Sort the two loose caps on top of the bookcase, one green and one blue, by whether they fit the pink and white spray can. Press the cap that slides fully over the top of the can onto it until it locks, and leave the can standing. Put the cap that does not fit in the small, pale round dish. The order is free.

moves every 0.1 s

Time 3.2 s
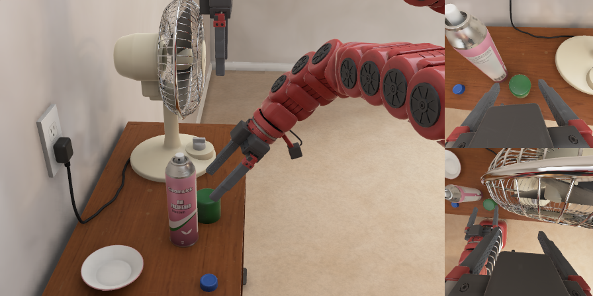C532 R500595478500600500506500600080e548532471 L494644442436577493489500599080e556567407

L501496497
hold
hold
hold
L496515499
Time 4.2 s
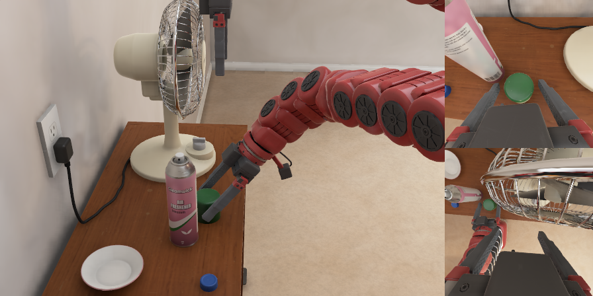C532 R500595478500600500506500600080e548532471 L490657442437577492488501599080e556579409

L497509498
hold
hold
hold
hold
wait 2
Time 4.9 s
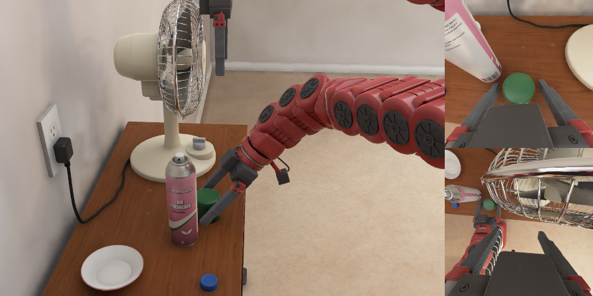C532 R500595478500600500506500600080e548532471 L489658442436577493489500599080e556582408

hold
L502499498
hold
hold
L502499498500500501470
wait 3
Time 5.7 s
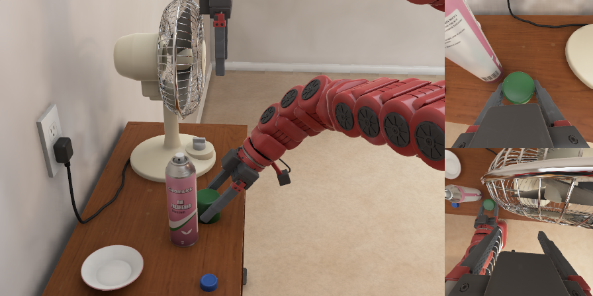C532 R500595478500600500506500600080e548532471 L490659442436576492488500599055e556583408

hold
hold
L502491498
L502477499500500500495e494476500
L505459499
L509442499501499499500
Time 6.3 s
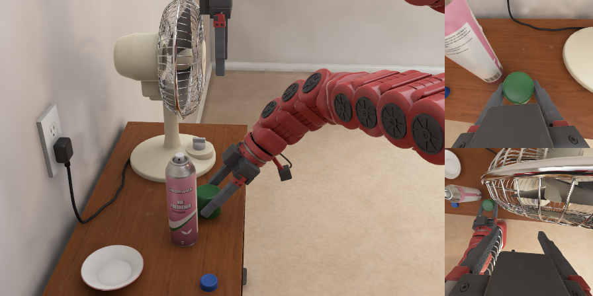C532 R500595478500600500506500600080e548533471 L490654442436576493489500599053e555578408

L512428498500497499500
L514423497500496500500
L515421495499495500500
L514422493499494500500
L508423487500493500500
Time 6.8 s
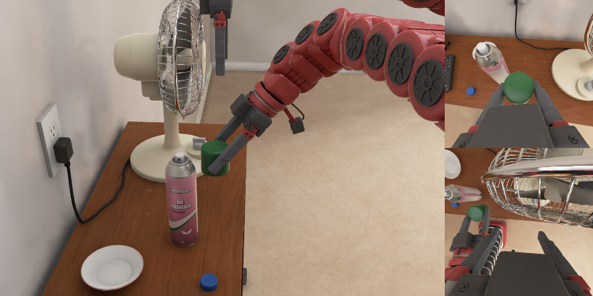C532 R500595478500600500506500600080e548533471 L495626441436576490485499599053e557556404

L500427480500491500500e496479487
Re498498500 L484437471500489500500e487490487
L467457460500487500500
L458478457499487500500
L456495460499489500500
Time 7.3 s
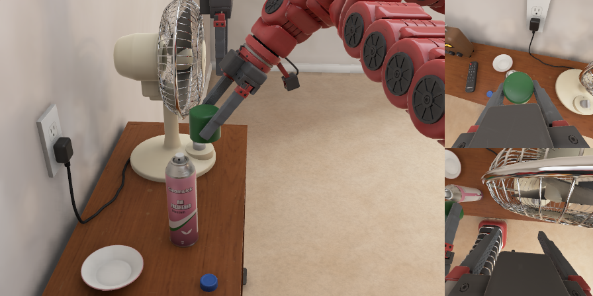C532 R500594478500600500506500600080e548532471 L488605430438577482471500596053e552550398

L467501472500493500500
L481502483
hold
hold
hold
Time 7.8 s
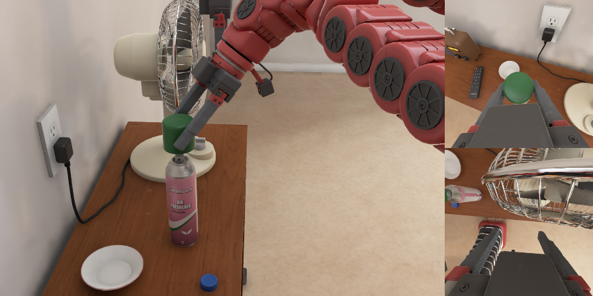C532 R500595478500600500506500600080e548532471 L479606424440577478465500594053e547551396

L501499498500499500500
hold
hold
hold
L501511500500500501492
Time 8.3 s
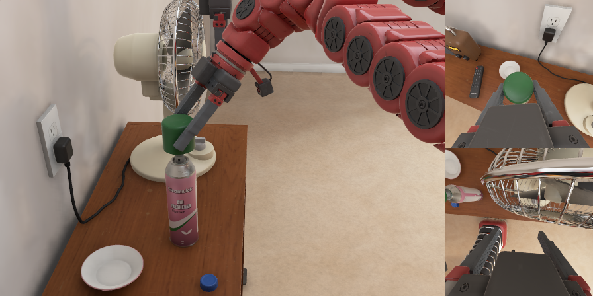C532 R500595478500600500506500600080e548532471 L479606423440577477465500594053e547551396

L500522500
L500529500
L501527500
L501521499
L502516499500501500500
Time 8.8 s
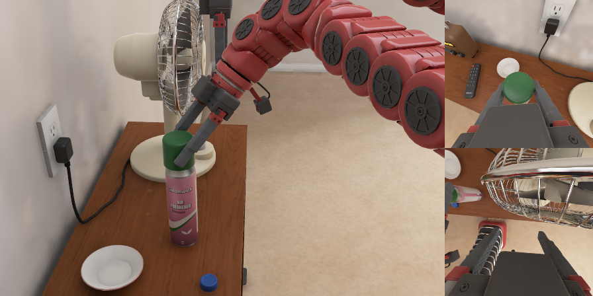C532 R500595478500600500506500600080e548532471 L479615424439576477464500593054e547555397

L502513499
L502511499
L501510498
L501512498
hold
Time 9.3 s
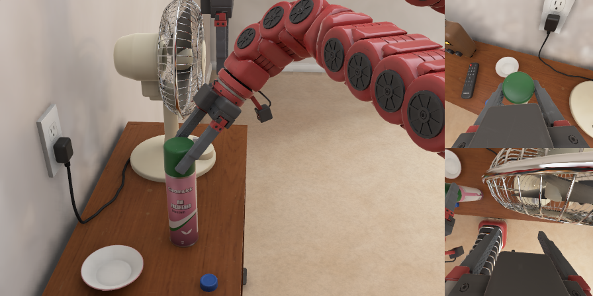C532 R501594477500600500506500600080e548532471 L479618424438575477465500594055e547557398

hold
L501506498
L501501498
L501498498
L501494498
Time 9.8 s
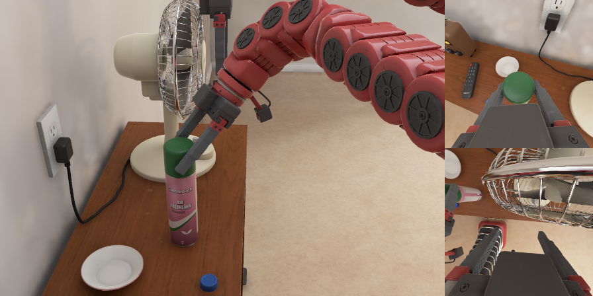C532 R500595477500600500506500600080e548532471 L479618424439576477465500594055e547557398

hold
L502494498
hold
hold
hold
